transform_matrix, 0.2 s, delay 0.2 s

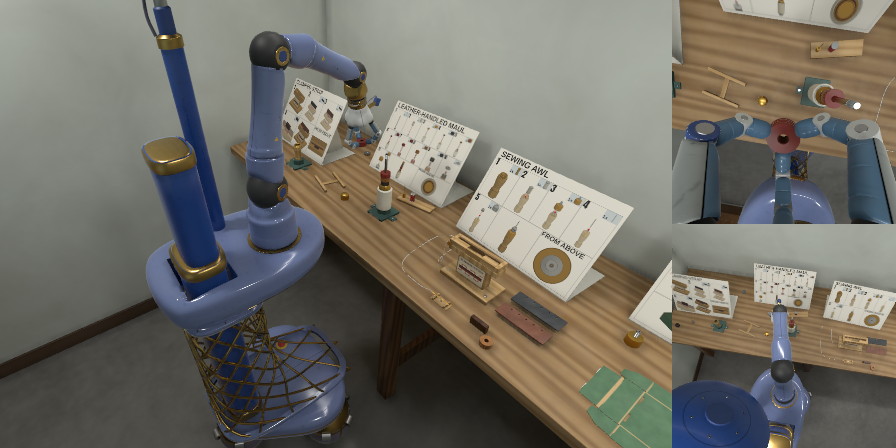R 472 110 1064, 20 9 -98, -34 -93 -15, 29, tips 0 -24 132, 20 10 132, -20 10 131. Base. Camera -310 -877 1659, 45 66 -60, 82 -57 -3
matrix: 0.920 -0.339 0.199 0.472 -0.361 -0.928 0.090 0.110 0.154 -0.154 -0.976 1.064; gripper: 0.029; thumb: 0.000 -0.024 0.132; index: 0.020 0.010 0.132; middle: -0.020 0.010 0.131
base: 0.000 0.000 0.000

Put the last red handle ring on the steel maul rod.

matrix: 0.880 -0.444 0.171 0.483 -0.457 -0.888 0.046 0.031 0.131 -0.119 -0.984 1.065; gripper: 0.015; thumb: 0.000 -0.018 0.129; index: 0.013 0.004 0.128; middle: -0.012 0.005 0.127
